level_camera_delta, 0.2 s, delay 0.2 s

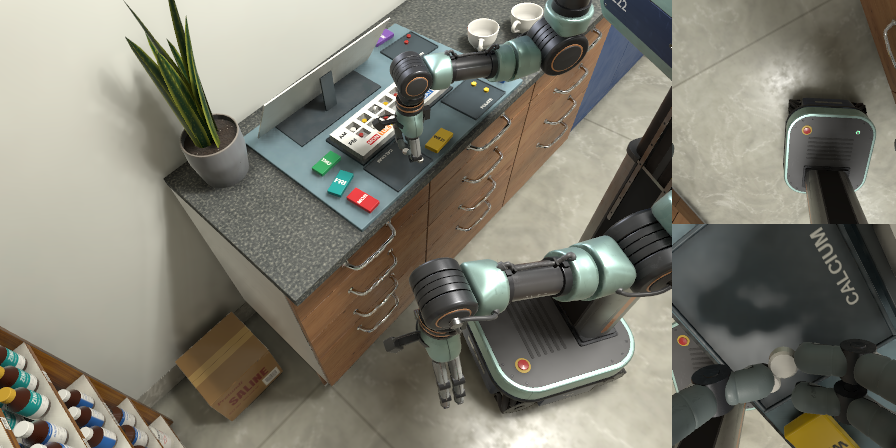R 65 865 791, -2 100 5, -24 -5 97, 9, tips 0 -14 129, 12 13 130, -12 11 130. L 64 794 267, 0 100 0, -25 0 97, 126, tips 0 75 145, 12 -74 147, -12 -74 147. Base. Camera 918, -11 82 56, 99 13 0

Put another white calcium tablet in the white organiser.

R508497607500491499497t500502499i500498499m500501500 L500500501500500500500 B500500500
